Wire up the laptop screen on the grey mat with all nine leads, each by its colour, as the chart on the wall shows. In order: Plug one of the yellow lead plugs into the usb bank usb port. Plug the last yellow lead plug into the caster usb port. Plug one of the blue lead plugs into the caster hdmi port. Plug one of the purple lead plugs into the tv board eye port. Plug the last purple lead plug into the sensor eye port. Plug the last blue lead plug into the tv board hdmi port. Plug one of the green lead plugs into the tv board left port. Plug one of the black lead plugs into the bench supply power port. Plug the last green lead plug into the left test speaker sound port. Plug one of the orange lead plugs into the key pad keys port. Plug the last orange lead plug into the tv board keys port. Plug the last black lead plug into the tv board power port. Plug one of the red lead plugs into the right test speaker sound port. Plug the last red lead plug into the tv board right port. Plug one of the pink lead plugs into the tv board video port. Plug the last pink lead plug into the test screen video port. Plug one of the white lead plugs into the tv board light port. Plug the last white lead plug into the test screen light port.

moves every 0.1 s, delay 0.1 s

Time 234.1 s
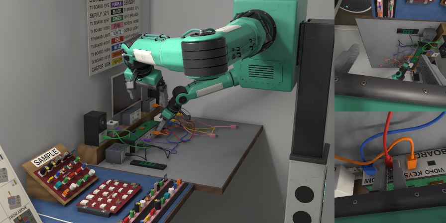C516 R492692811453586518463500407011e606614808 L488606632516586548412490546110e524549524

R500499501500500500500
hold
hold
R498499501
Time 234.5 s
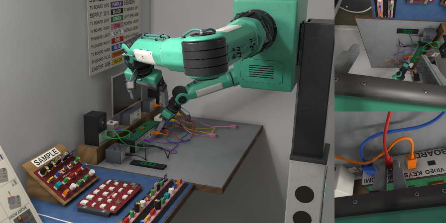C516 R492692811453587518463500407011e606614808 L488606632516586548412490546110e524549524

R496499502
hold
hold
R500499501
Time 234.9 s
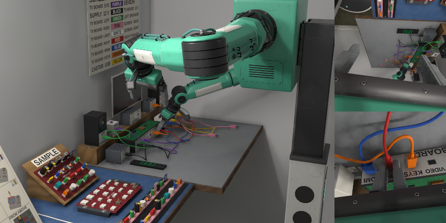C516 R491692812454587518463500407011e605614808 L488606632516586548412490546110e524549524

R501500500500500500510
R502500500500500500506
hold
hold
hold
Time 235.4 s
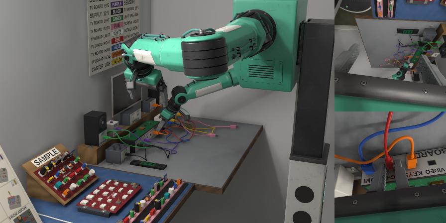C516 R491693812454587518463500407017e605614808 L487606632516586548412490546110e524549524

R504499499
R507499498
R505499498
hold
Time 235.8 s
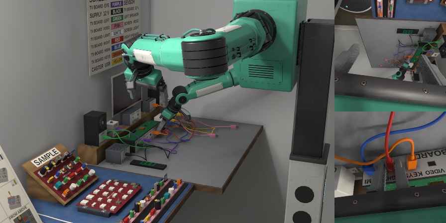C516 R493692811454587518463500407017e606614808 L488606632516586548412490546110e524549524

hold
hold
R502501499501500504500
R504502499503500507500
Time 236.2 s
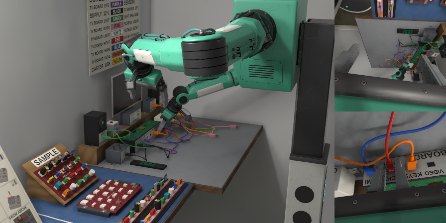C516 R493692811453586519463500407017e607614808 L488606632516586548412490546110e524549524

R504501499
hold
hold
R500500500500500501483
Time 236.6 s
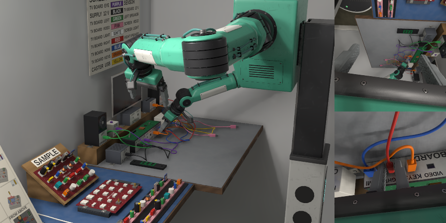C516 R494693811448583521463500407017e610615807 L488606632516586548412490546110e524549524

hold
hold
hold
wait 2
R501499500499500499500
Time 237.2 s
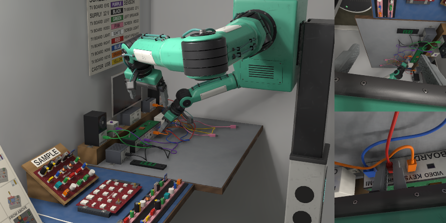C516 R494693811448583521463500407011e610615807 L488606632516586548412490546110e524549524

R501498500499500497500
R501498500499500496500
R501497500498500496500
R500497500499500497500
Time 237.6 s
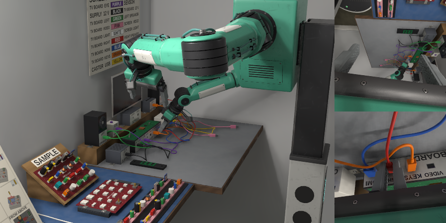C516 R494693811452585519463500407011e608615808 L488606632516586548412490546110e524549524

R498498501
R495498502500500500500
R493498503
R491498505500500502500
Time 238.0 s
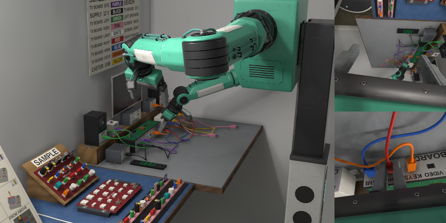C516 R494693811454587519463500407011e607614808 L488606632516586549412490546110e524549524

R489498506
R487498506501500503500
hold
hold
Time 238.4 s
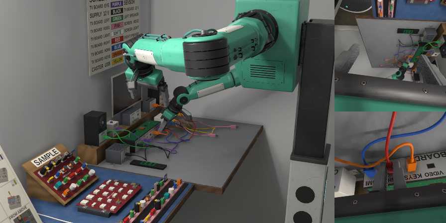C516 R494693811454587519463500407011e606614808 L488606632515586549412490546110e523549524

hold
R487498506
R485498507501500504500
R483498507502500505500
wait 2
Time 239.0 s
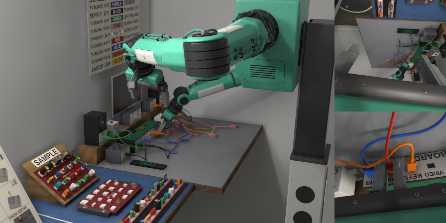C516 R493693811453586520463500407011e606615807 L488606632515586549412490546110e524549524

hold
hold
R495498503500500501500
R500499500500500500510
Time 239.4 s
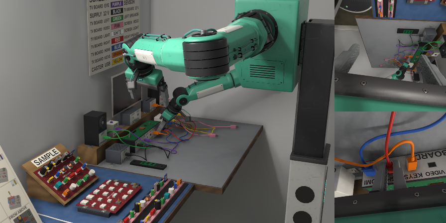C516 R492693811452586520463501407011e606615807 L488606632515586549412490546110e524549524

R501499500500500500507
hold
hold
R503497499
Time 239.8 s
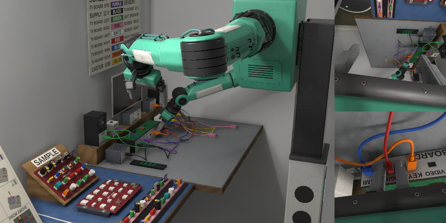C516 R492693811452586520463501407018e606615807 L487606632516586548412490546110e524549524

R507488498e503493507
R511476496
R516462494
R520454493499498499500
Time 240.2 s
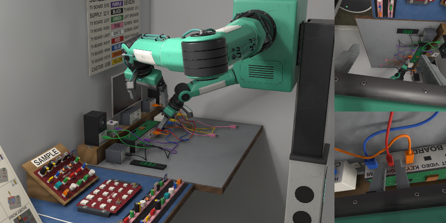C516 R495686810452586520463501407018e609612810 L488606632516586548412490546110e524549524

R523457493500489499500
R524466493500478500503
R521480496499471500500
R518490498499467500500
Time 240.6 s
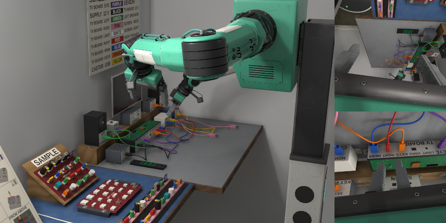C516 R505669807450586509484501401021e619599819 L488606632516586549412490546110e524549524

R516497499500465500500
R516499499500466500500
R516500499499466500500
R517501499500465500500
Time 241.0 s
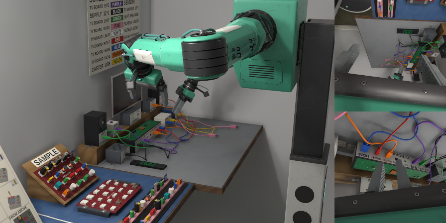C516 R512669806453586483535500406021e623585824 L488606632516586548412490546110e524549524

R517501499500465500500
R517501499500465500503
R517502499500466500500
R518502499500466500500
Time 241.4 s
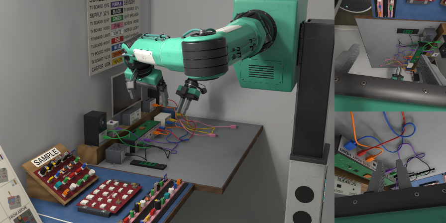C516 R519669806468586461577500437024e623584825 L488606632516586548412490546110e524549524

R518501500500466500500
R518501501500465500500
R518502501500465500500
R519502502500466500500e483504499
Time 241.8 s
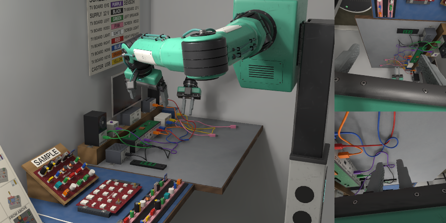C516 R527670806492586450599500484024e618587825 L488606632516586548412490546110e524549524

R519502502500466500503
R519501503501465500500
R519502504501466500500
R519502505500466500500
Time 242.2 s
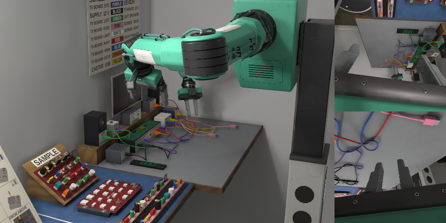C516 R535672807518587453594500535027e612588824 L488606633516586548412490546110e524549524

R518501505500466500500
R517501505500466500500
R517502505500466500500
R517502506501466500503
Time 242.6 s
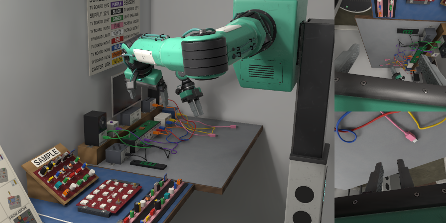C516 R542672810538586468564500577027e608589824 L488606632516586548412490546110e524549524

R517503507501466501500e496495502
R517506507500466501500
R519515506500468500500
R519524505500473500500
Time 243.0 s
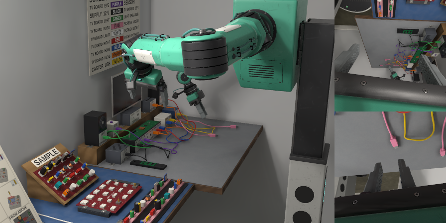C516 R549675813549587492517500598030e607588825 L488606632516586548412490546110e524549524

R515527503500485500500
R510524501500495500500
R506514501
hold
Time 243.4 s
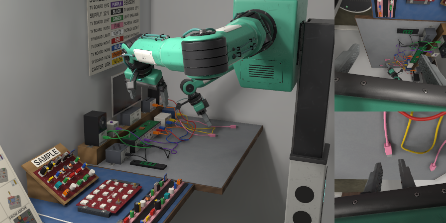C516 R555686814550587501497500600030e607591823 L488606632516586548412490546110e524549524

hold
hold
R503507499500503500500
R505515498500505500500
R507520498500505500500
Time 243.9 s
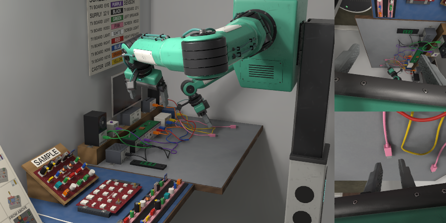C516 R555688814550587500499500600030e607591823 L488606632516586548412490546110e524549524

R507520499500504500500
R506518499
R503513500
R502507499
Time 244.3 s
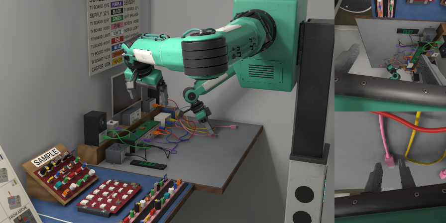C516 R558696813550587497505500600030e607595821 L488606632516586548412490546110e524549524

hold
hold
hold
R501499500500500500470
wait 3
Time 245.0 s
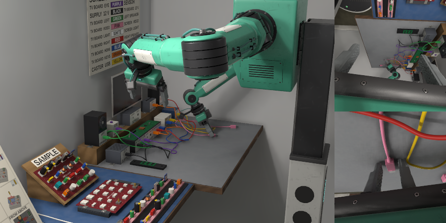C516 R558698813550587497505500600030e607596820 L488606632516586548412490546110e524549524

hold
hold
hold
hold
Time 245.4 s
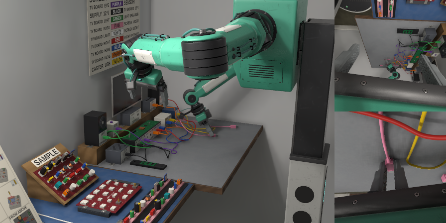C516 R558698813550587497505500600014e606596820 L488606632516586548412490546110e524549524

R500494499500502500500
R500483498500505500500
R499476495500513500500
R498476490500524500500
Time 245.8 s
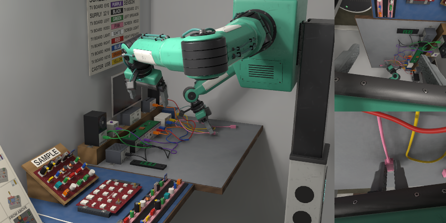C516 R558694812550587495511500599014e608595821 L488606632516586548412490546110e524549524

R497479488500531500500
R496481487500533500500
R493482486499534499500
R491485485499534499500e509491504
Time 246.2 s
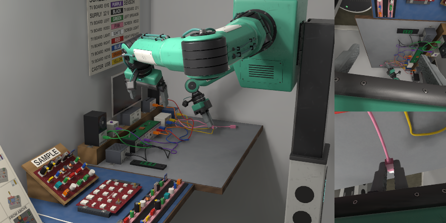C516 R556685807542587473554500584014e613591823 L488606632516586548412490546110e524549524

R487488484500533500500
R484490483500533500500
R482493483499534500500
R481495482499534500500
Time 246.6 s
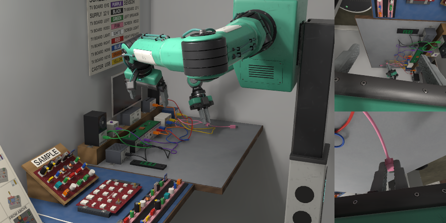C516 R549680800524586455588500547014e617588824 L488606632516586548412490546110e524549524

R479495483500534500500
R479495484500534500500
R479496485500534500500
R478496486500534501500
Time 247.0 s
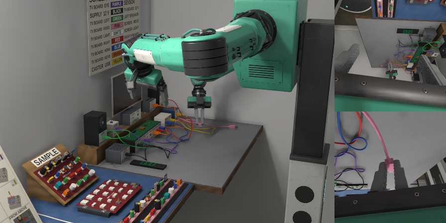C516 R540678793499586449600499497014e622587824 L488606632516586548412490546110e524549524

R478497487500534501500
R478497489499534500500
R477497491499533501500
R477498493500534501500
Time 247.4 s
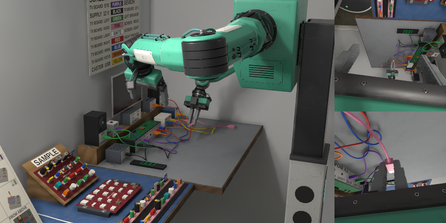C516 R529677788473585456585500448014e626586824 L488606632516586548412490546110e524549524

R476498494500534500500
R476498495499534500500
R477499497499534500500
R477500497500534500500
